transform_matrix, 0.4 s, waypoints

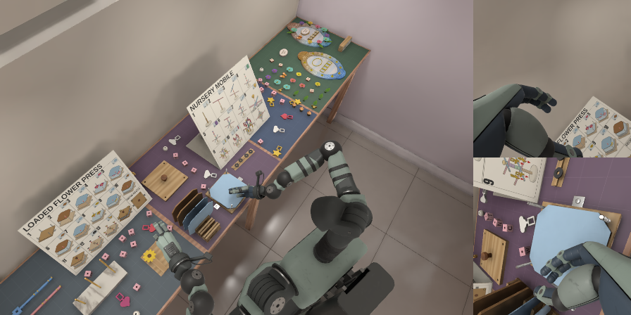R 512 6 103, 53 84 -5, 38 -30 -88, 13, tips 13 26 104, 20 52 105, 5 52 105, -8 34 55. L 421 370 385, 71 0 -70, -70 0 -71, 63, tips 13 -2 105, 20 -77 105, 5 -77 105, -8 -34 55. Base. Camera 29 432 1407, 40 -36 -84, -62 -78 4
right matrix: 0.755 0.381 0.535 0.512 -0.449 -0.295 0.844 0.006 0.479 -0.876 -0.052 0.103; gripper: 0.013; thumb: 0.013 0.026 0.104; index: 0.020 0.052 0.105; middle: 0.005 0.052 0.105; ring: -0.008 0.034 0.055
left matrix: 0.002 -0.704 0.710 0.421 -1.000 -0.004 -0.002 0.370 0.004 -0.710 -0.704 0.385; gripper: 0.063; thumb: 0.013 -0.002 0.105; index: 0.020 -0.077 0.105; middle: 0.005 -0.077 0.105; ring: -0.008 -0.034 0.055
base: 0.000 0.000 0.000

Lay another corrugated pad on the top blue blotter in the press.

right matrix: 0.607 0.748 0.267 0.546 -0.112 -0.252 0.961 0.043 0.787 -0.614 -0.069 0.106; gripper: 0.014; thumb: 0.013 0.027 0.104; ring: -0.008 0.034 0.056
left matrix: 0.002 -0.704 0.710 0.421 -1.000 -0.005 -0.002 0.370 0.005 -0.710 -0.704 0.385; thumb: 0.013 -0.002 0.104; middle: 0.005 -0.077 0.106
